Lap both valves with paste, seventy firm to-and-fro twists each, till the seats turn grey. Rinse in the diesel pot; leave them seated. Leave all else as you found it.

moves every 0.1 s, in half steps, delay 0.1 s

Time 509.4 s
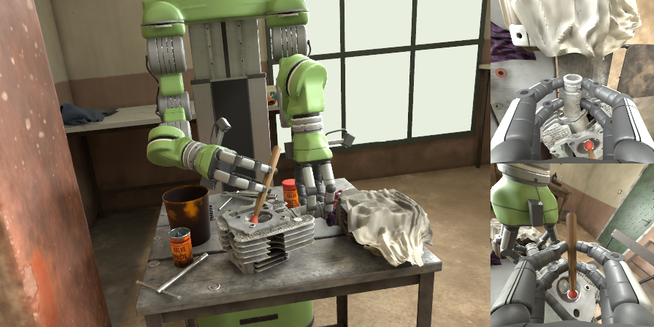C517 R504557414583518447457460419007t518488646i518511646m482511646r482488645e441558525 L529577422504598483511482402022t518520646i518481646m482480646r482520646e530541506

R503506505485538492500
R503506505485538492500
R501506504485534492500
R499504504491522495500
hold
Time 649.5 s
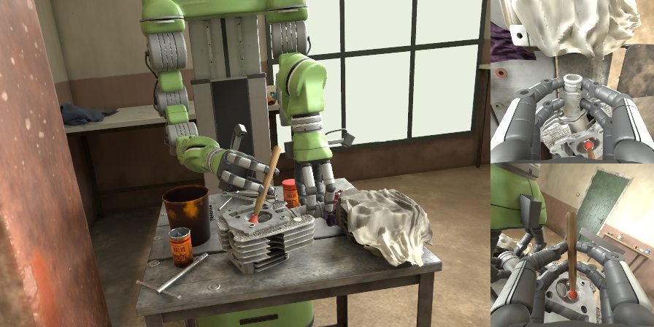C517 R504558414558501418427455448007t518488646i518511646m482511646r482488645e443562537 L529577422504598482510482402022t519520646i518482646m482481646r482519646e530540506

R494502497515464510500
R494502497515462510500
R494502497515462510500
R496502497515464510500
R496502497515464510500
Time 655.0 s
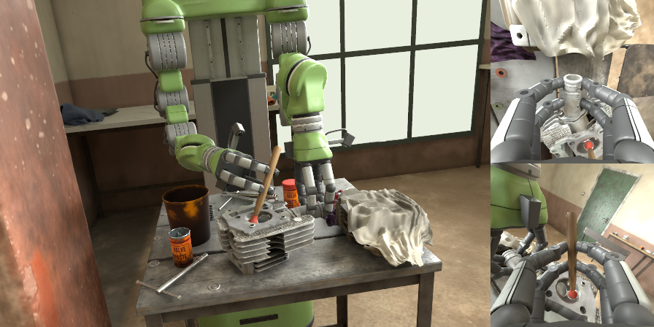C517 R504557414561504421431455444007t518488646i518511646m482511646r482488645e443562538 L529577422504598482511482402022t519520646i518482646m482481646r482519646e530540506

hold
hold
R496502499507486505500
R496502497513470508500
R494502497515464508500
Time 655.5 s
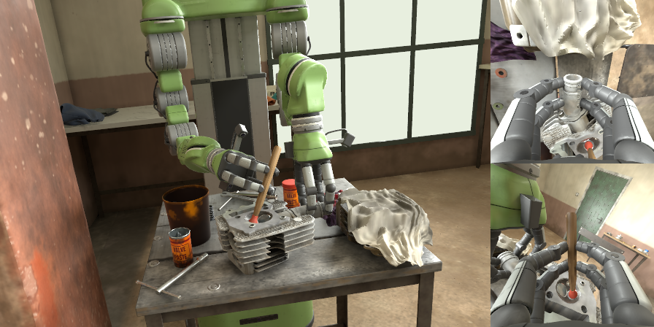C517 R504557414559502419429455446007t518488646i518511646m482511646r482488645e443562538 L529577422504598482511482402022t519520646i518482646m482481646r482519646e530540506

R494502499515464510500
R494502497515464510500
R496502497515462510500
R496502497515462510500
R496502497515464510500
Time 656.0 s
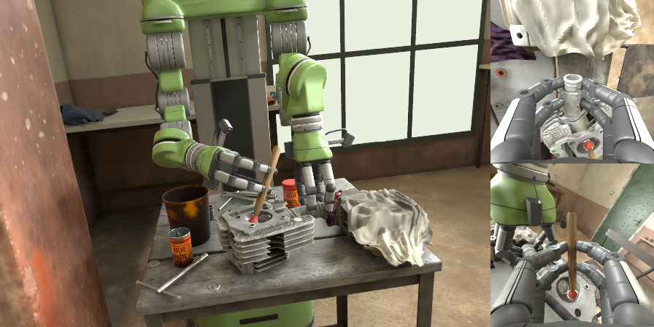C517 R504557414580515441451459423007t518488646i518512646m482511646r482488645e441557524 L529577422504598482511482402022t519520646i518482646m482481646r482519646e530540506

R497502495515464510500
R497502495515462510500
R497502495515462510500
R497502495515464510500
R497502495515464510500
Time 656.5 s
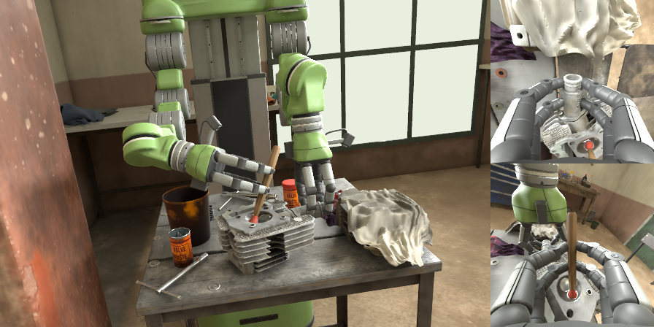C517 R504557414593529478487469406007t518488646i518512646m482511645r482488645e440545504 L529577422504598482511482402022t519520646i518482646m482481646r482519646e530540506

R498502498513468510500
R498504500503492505500
R499504504492516499500
R499506508486528496500
R499506508487532494500
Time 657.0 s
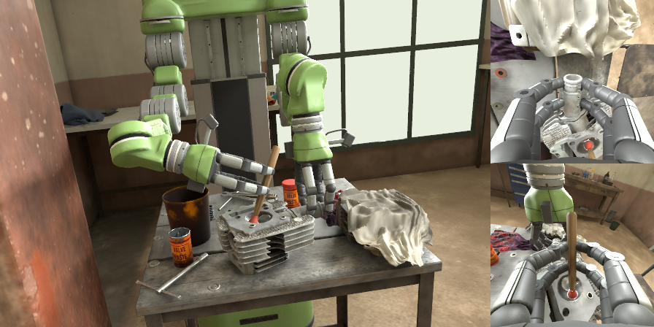C517 R504557413594533492501474403007t518488646i518512646m482511646r482488645e440538496 L529577422504598482511482402022t519520646i518482646m482481646r482520646e530540506

R499506506487532492500
R501506506487532492500
R501506506487532494500t501524487r500536476
R501506506487530494500
R499504504490520497500
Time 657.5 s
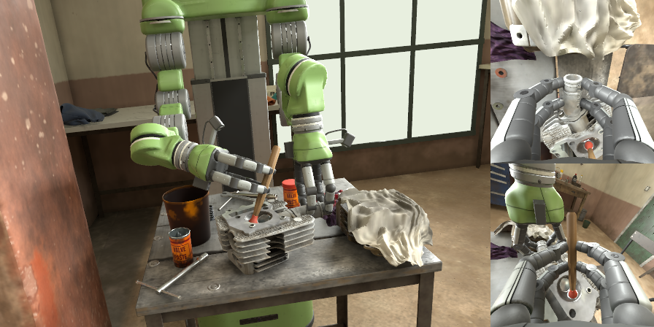C517 R504557414589524462472464411007t518488646i518512646m482511646r482488645e441551514 L528577422504598482511482402022t519520646i518482646m482481646r482519646e530540506

hold
hold
R500504502500500500500 Lt500490497i500513496m500514495r500485495
Lt500497499i500505499m500505499r500495499
Lt500501500i500499500m500499500r500501500
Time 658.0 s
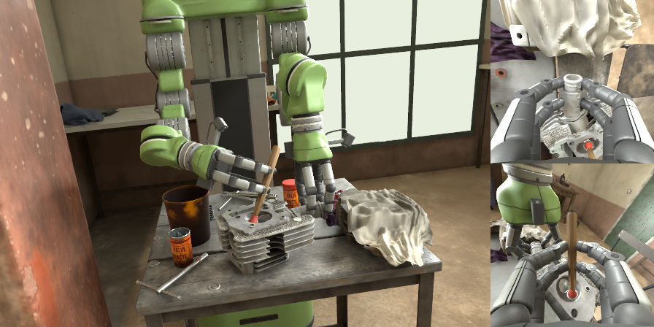C517 R504557414586521453464461415007t519488646i518512646m482511646r482488645e441554519 L529577422504598482510482402022t519520646i518482646m482481646r482519646e530540506

Lt500501500i500499500m500499500r500501500
Lt500501500i500498500m500498500r500502500
Lt500502500i500498500m500498500r500502500
Lt500506500i500493500m500494500r500506500
Lt500509500i500491500m500492500r500508500
Lt500506500
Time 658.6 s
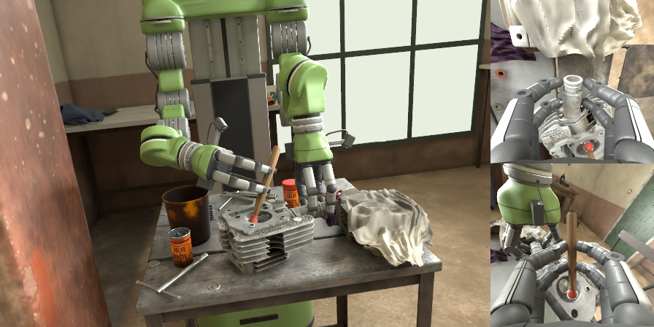C517 R504557414586521453464461415007t519488646i518512646m482511646r482488645e441554519 L529577422504598483511482402030t519524646i518478646m482477646r482524646e530541506

Lr500504500
L500494502
L499480506
L499462508500498500500
L499444510503490506500
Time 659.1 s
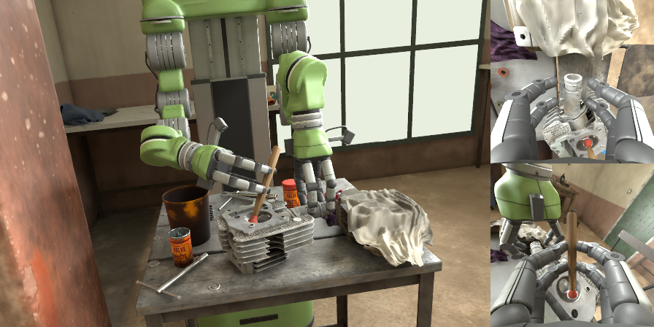C517 R504557414586521453464461415007t519488646i518512646m482511646r482488645e441554519 L529574423504598482511482402044t519530646i518470646m482470646r482530646e530540506

L500430512507480519500
L506422515513464534500
L510418516518450547500t500498500i500502500m500502500r500498500
L510420516521442553500t500492500i500508500m500507500r500492500
R500502502 L510420516521440555500t500489500i500512500m500511500r500489500
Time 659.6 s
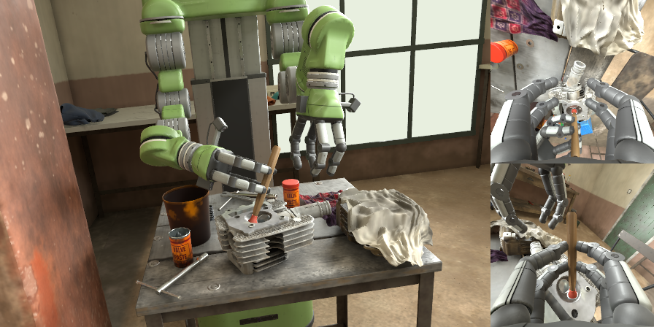C517 R504557414586521453464461415007t519488646i518512646m482511646r482488645e441554519 L529555426481598490544499410042t519529646i518471646m482471646r482529646e536524504

R500498502 L510422517521440555500t500498500i500501500m500501500r500499500
R504494503e500502498 L510422517523440556500t500493498i500511497m500511497r500489497e548462519
R507484505e503504496 L509424519523442556500t500499500i500502500m500501500r500499500e543488522
R509474507 L509424519521442555500t500497501i500504501m500503501r500497501e538508529
R511466510 L509424519521440555500t500499502m500501502r500499502e531518539
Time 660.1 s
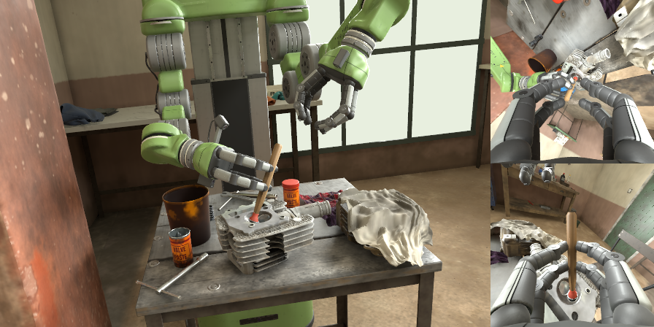C517 R505556414586521453464461415007t519488646i518512646m482511646r482488645e441555519 L530533430441579485573545449022t519519646i518482645m482481645r482519645e549511509

R515462510 L507426521521442555500t500491497i500513495m500513496r500487496e522520543
R515460510 L505436519518450549500t500499500i500501500m500501500r500498500
R511468510 L502450514513460538500m500499500
R505480505 L501472508507478521500m500495502
L500490502
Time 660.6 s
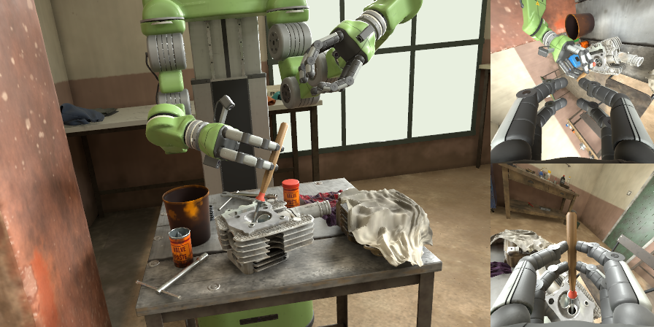C517 R508547417586521453464461415007t519488646i518512646m482511646r482488645e442553520 L531516434424554463560579491017t519517646i518484646m482483646r482516646e554516521

hold
hold
L499500504500500500500
L499498504
R503486506
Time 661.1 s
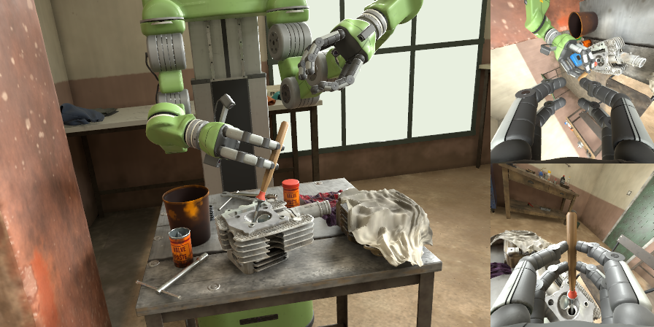C517 R508547416586521453463461415007t519488646i518512646m482511646r482488645e442553520 L532516434424553462560580492020t519518647i518483647m482482646r482518646e554517522

R513468510
R520448513
R526432518498498502500
R520438517484492512500
R505460511462482529500
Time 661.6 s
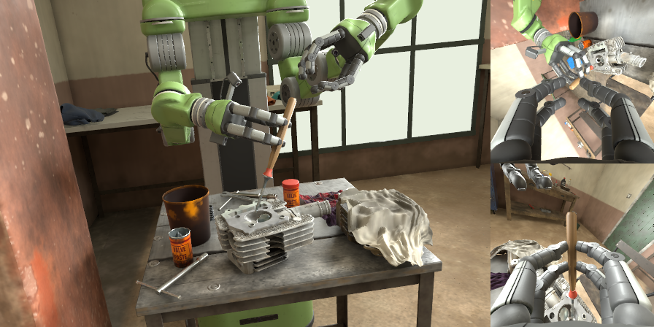C517 R513535419586521454465459416007t519488646i518511646m482511646r482488645e444550519 L532515434424553462560580492020t519518647i518483647m482482646r482518646e554517522

R488482502446474539500
R480500499442470542500
R478508499442470542500
R476508499442468542500e495482477 Le500502498
R476508499440466542500
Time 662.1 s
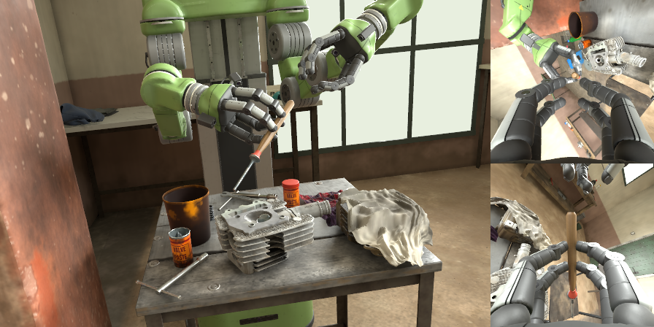C517 R510533420587531461502420441007t519488646i518511646m482511646r482488645e444547513 L532515434424553462560580492020t519518647i518483647m482482646r482518646e554517522

R478508499440464540500
R478510499442462538500
R476510497442462538500
R478510499442460537500
R478508499442460537500
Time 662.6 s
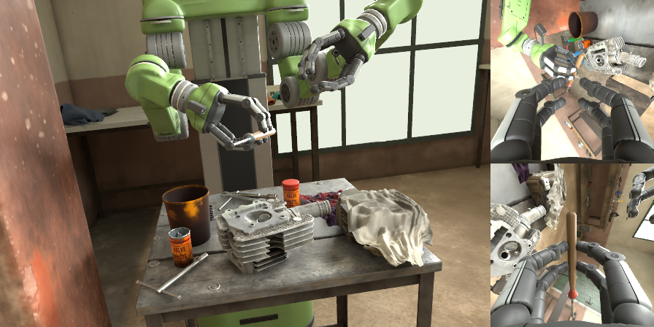C517 R503537419584545471549413506007t519488646i518511646m482511646r482488645e443543507 L532515434424553462560580492020t519518647i518483647m482482646r482518646e554517522

R478508499442458537500
R478508499445456535500
R478508499447454535500
R478510499445452535500
R478510499447452533500
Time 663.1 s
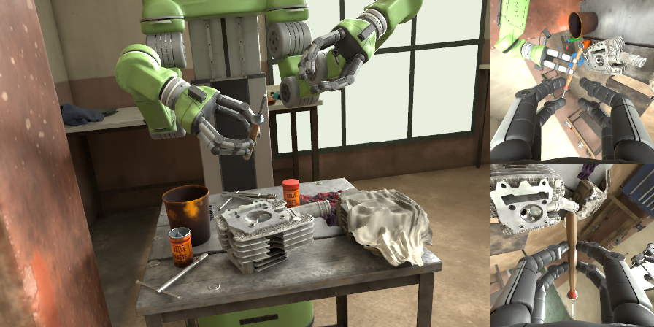C517 R497540418578558477556452567007t519488646i518511646m482511646r482488645e442540501 L532515434424553462560580492020t519518647i518483647m482482646r482518646e554517522

R478508499447450533500
R478508499449448531500 L490504499
R480510499451448532500 L475516491
R480510499451446532500 L466524485
R478508499453444530500 L465522487
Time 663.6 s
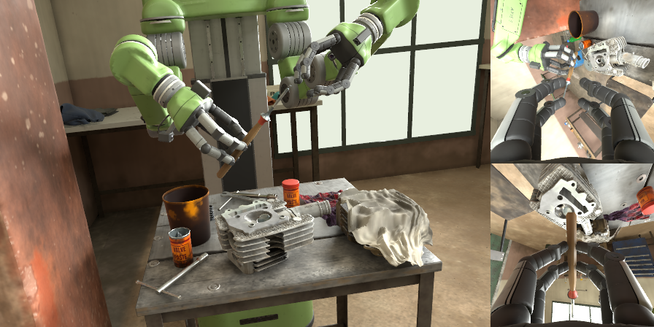C517 R492543418570569482525501597007t519488646i518511646m482511646r482488645e442538496 L529517433424553462560580492020t519518647i518483647m482482646r482518646e553518521

R480508499458446529500t499524487i501464476m501465478r501536477 L471516490
R484506500464454523500 L477512493
R490502501475470517500 L486506496
hold
R497498504498498502500
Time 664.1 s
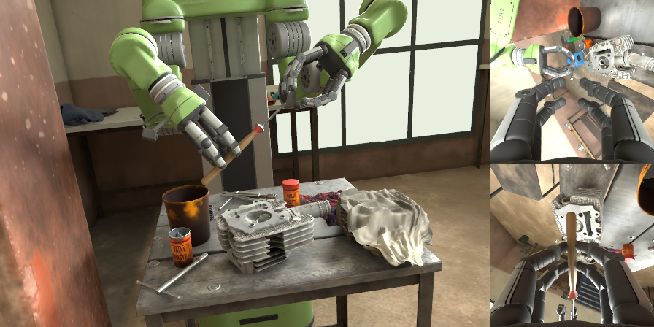C517 R487546417559579484477536590007t518488646i518511646m482511646r482488645e443536493 L522522429424553462560580492020t519518647i518483647m482482646r482518646e550521520

hold
hold
L486508498
L475516494t500497500i500502500m500502500r500497500
R500498502 L476516495t500497499i500504499m500503499r500496499
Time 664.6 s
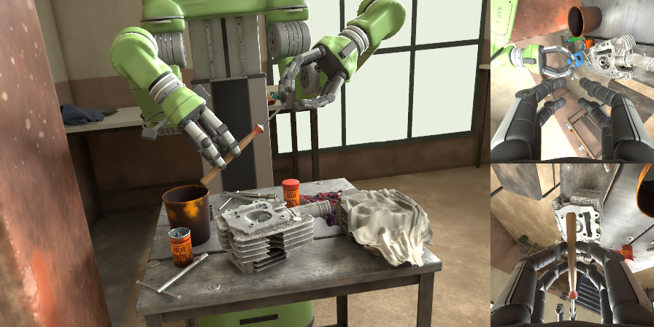C517 R487546417559579484477536590007t518488646i518511646m482511646r482488645e443536493 L520523429424553462560580492020t519518647i518483647m482482646r482518647e549522520

L484510496t500491497i500513495m500512496r500488496
L492502499500500500500t500499500i500502500m500501500r500499500
Lt500495498i500507497m500507498r500493497
L500498502t500503501i500495502m500496502r500505502
Lt500502501m500497502
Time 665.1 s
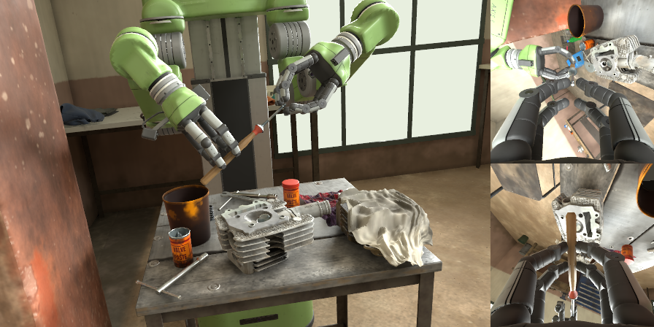C517 R487546417559579484477536590007t518488646i518511646m482511646r482488645e443536493 L518525427424553463560580492006t519512645i518490644m482489645r482510644e548523520

Lt500501502i500498502m500498502r500502502
Lt500497501i500502501m500503501r500497501
Lt500496500
Lt500495500i500504500m500505500r500496500
Lt500495500i500504500m500505500r500495500
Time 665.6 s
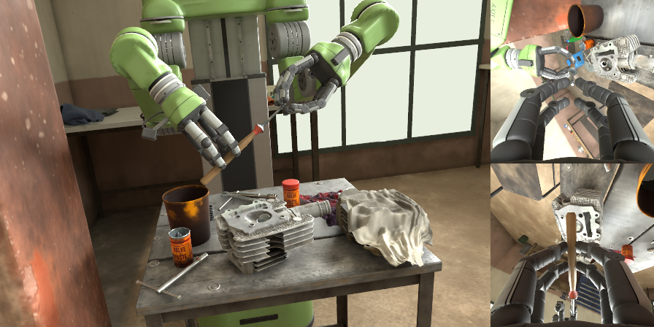C517 R487546417559579484477536590007t518488646i518511646m482511646r482488645e443536493 L518525427424553463560580492006t519511646i518489646m482489647r482511647e548523519

Lt500495500i500504500m500505500r500495500
Lt500501500i500499500m500505500r500495500
Lt500497498i500505498m500504498r500497498
Lt500493496i500512495m500510495r500491495
Lt500488495i500517492m500515492r500485492
Lt500488495i500517492m500515492r500485492
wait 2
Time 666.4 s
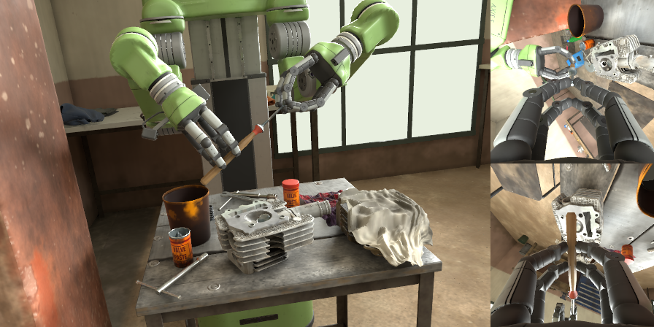C517 R487546417559579484477536590007t518488646i518511646m482511646r482488645e443536493 L518525427424553463560580492000t519507646i518492646m482495646r482506645e548523519

hold
R500496502499500504500
R500496502497502510500
R499496504496504512500
R499496504496504512500
R501498504497502510500
